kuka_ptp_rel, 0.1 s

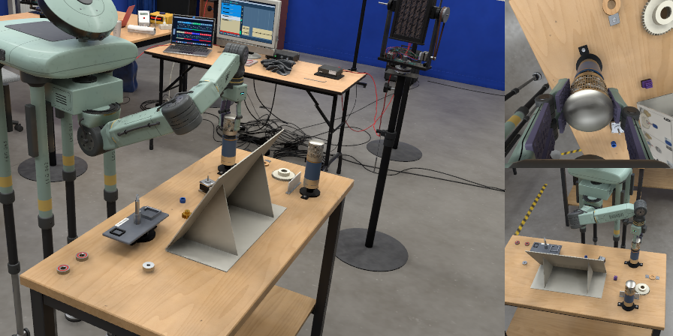R joints -1 114 -68 99 -62 106 -155, 471 373 1040, 0 0 -100, 99 -11 -1, 49. Torso joints 595. Base. Camera 1653 -1153 1752, -52 74 -41, 79 60 8

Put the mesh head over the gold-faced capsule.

PTP_REL {A1 0.07, A2 -0.29, A3 -0.30, A4 0.48, A5 -0.26, A6 -0.37, A7 0.38}
GRIP(39.8)
